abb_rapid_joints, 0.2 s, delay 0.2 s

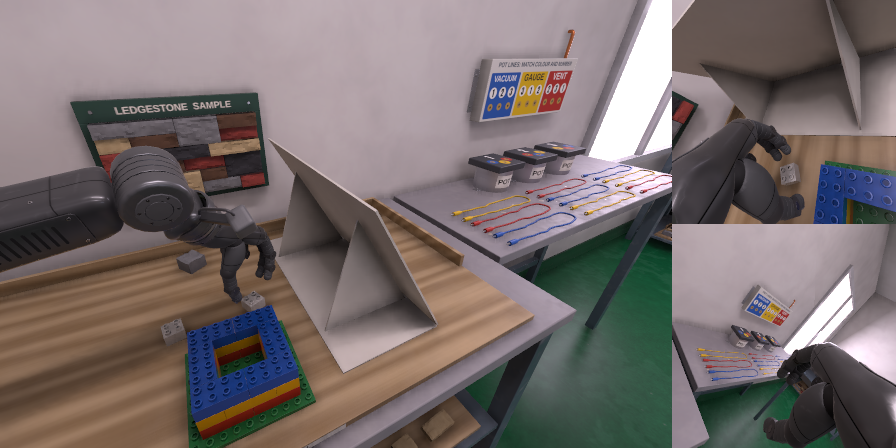R joints 148 70 -83 116 67 -97 55, 451 -371 361, 49 -18 -85, 80 -30 52, 50, tips 15 15 124, 24 80 126, 6 80 125, -10 40 66, -21 39 60. L joints 121 48 -97 104 86 -67 37, 546 161 108, -3 1 -100, -92 38 3, 50, tips 15 -14 124, 24 -79 126, 7 -79 125, -10 -41 66, -21 -39 59. Torso joints 177. Base. Camera 176 3 424, 87 4 -48, 4 -100 -1
T_ROB_R: MoveAbsJ [148.5,69.8,-83.4,116.4,66.7,-97.0,54.8], vmax, fine, tool0;
T_ROB_R: g_MoveTo 50.2;
T_ROB_R: Set_thumb [15.2,14.5,124.5];
T_ROB_R: Set_index [24.1,79.8,125.8];
T_ROB_R: Set_middle [6.1,79.7,125.5];
T_ROB_R: Set_ring [-10.2,40.4,65.9];
T_ROB_R: Set_little [-21.1,38.7,60.0];
T_ROB_L: MoveAbsJ [121.5,47.8,-96.5,104.1,86.1,-66.7,37.0], vmax, fine, tool0;
T_ROB_L: g_MoveTo 50.2;
T_ROB_L: Set_thumb [14.7,-14.0,124.3];
T_ROB_L: Set_index [24.0,-79.3,125.7];
T_ROB_L: Set_middle [6.5,-79.1,125.3];
T_ROB_L: Set_ring [-9.7,-40.7,66.3];
T_ROB_L: Set_little [-21.5,-39.0,59.1];
Set_torso [176.8];
Set_base [0.0,0.0,0.0];

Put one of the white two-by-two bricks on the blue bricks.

T_ROB_R: MoveAbsJ [148.5,69.9,-83.4,116.5,66.7,-97.1,54.8], vmax, fine, tool0;
T_ROB_R: g_MoveTo 50.3;
T_ROB_R: Set_thumb [15.2,14.6,124.5];
T_ROB_R: Set_index [24.1,79.6,125.8];
T_ROB_R: Set_middle [6.2,80.5,126.1];
T_ROB_R: Set_ring [-10.2,40.5,65.8];
T_ROB_R: Set_little [-20.8,38.6,60.1];
T_ROB_L: MoveAbsJ [113.3,48.4,-93.6,93.1,94.0,-59.3,8.5], vmax, fine, tool0;
T_ROB_L: g_MoveTo 50.6;
T_ROB_L: Set_thumb [14.6,-14.1,124.3];
T_ROB_L: Set_index [24.0,-79.1,125.7];
T_ROB_L: Set_middle [6.6,-79.2,125.3];
T_ROB_L: Set_ring [-9.7,-40.7,66.4];
T_ROB_L: Set_little [-21.2,-39.1,58.8];
